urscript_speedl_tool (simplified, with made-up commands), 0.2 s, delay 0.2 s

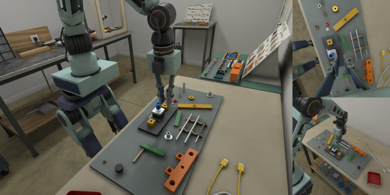R 48 336 512, 3 100 4, 85 0 -53, 18. Base. Camera 475, -4 53 84, 100 7 0

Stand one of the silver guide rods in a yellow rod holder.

speedl(in_tool([-0.059, 0.126, 0.117, 0.01, 0.16, -0.01]), a=5)
rq_move(222)
set_base([0.000, 0.000, 0.00])
